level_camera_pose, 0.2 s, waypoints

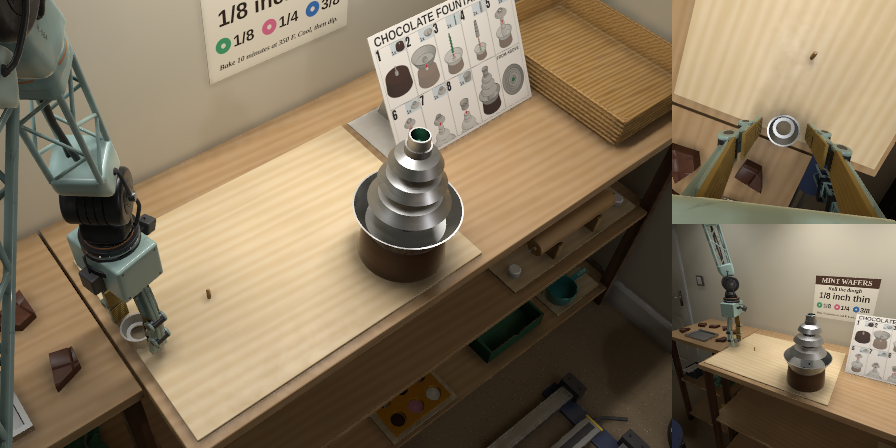R -306 1138 714, 0 100 0, 79 0 -62, 86. Base. Camera 1187, 3 77 64, 100 -4 0
R423785428500600500579500438086 B500500500

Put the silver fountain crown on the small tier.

R423785428500600500579500438048
